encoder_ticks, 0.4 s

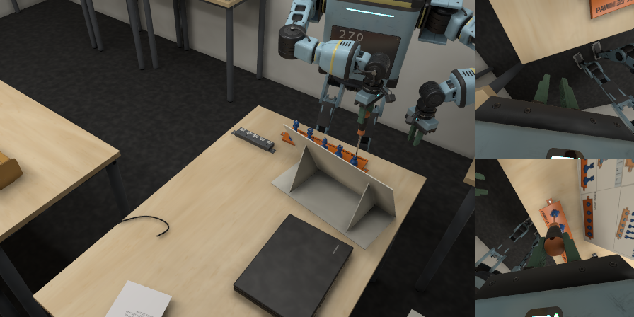R joints 100 0 -89 86 84 -90 -160, 417 82 979, 0 1 -100, 91 -41 0, 31. L joints 92 64 -105 129 -112 73 24, 328 277 865, 0 0 -100, -71 -71 1, 21. Torso joints 482. Base. Camera 1688 98 1898, -67 -27 -69, -37 93 0
3182,2053,1035,3030,3000,1025,230,31,3093,2777,857,3511,771,2878,2317,21,482,0,0,2048

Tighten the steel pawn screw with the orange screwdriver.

3176,2053,1031,3028,2994,1030,229,0,3094,2777,857,3511,771,2878,2317,21,481,0,0,2048
